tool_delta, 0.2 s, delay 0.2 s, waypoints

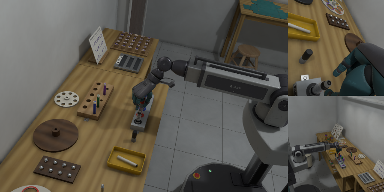R 102 890 1025, 0 100 0, -82 0 -57, 12, tips 15 26 122, 15 70 123, 6 36 85, -8 31 78, -18 32 70. Camera 1021, 8 62 78, 99 -13 0

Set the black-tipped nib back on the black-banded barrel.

R500500484500500500500t500500499i500501500m500501502r500500500l500501501
